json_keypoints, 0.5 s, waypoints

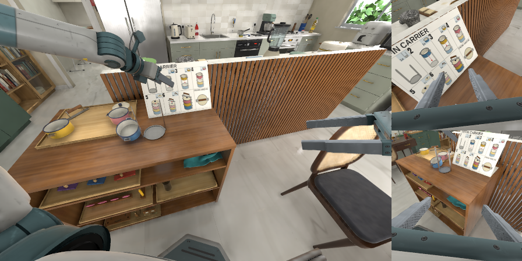R 465 -239 253, 31 78 -54, 88 -46 -16, 128. L 676 290 259, 74 -20 -64, -26 -97 1, 59. Base. Camera 134 18 517, 70 16 -69, 23 -97 0
{"right": {"points": [427.6, -333.0, 317.4, 400.2, -205.3, 264.2, 529.8, -272.9, 241.1]}, "left": {"points": [587.4, 314.2, 336.0, 665.8, 251.3, 259.3, 686.6, 327.9, 258.8]}, "base": [0.0, 0.0, 0.000]}

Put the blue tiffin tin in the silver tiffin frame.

{"right": {"points": [427.7, -332.7, 317.4, 400.3, -205.1, 264.2, 529.9, -272.7, 241.0]}, "left": {"points": [593.3, 374.8, 337.5, 697.1, 334.9, 267.8, 681.0, 440.2, 265.0]}, "base": [0.0, -0.2, -0.001]}
